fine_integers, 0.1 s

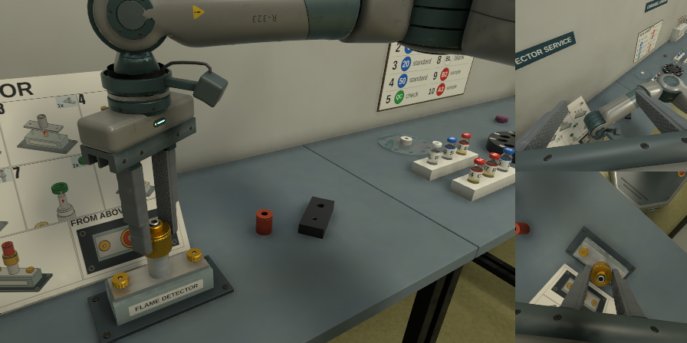R 627 18 109, 0 0 -100, -46 89 0, 38. L 555 40 590, 60 -58 -55, -67 -74 6, 128. Camera 238 143 402, 72 -52 -46, -57 -82 3
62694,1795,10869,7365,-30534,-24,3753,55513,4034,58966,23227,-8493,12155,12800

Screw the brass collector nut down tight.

62698,1788,10875,-2157,-31330,-13,2713,55516,4040,58960,23229,-8501,12165,12800
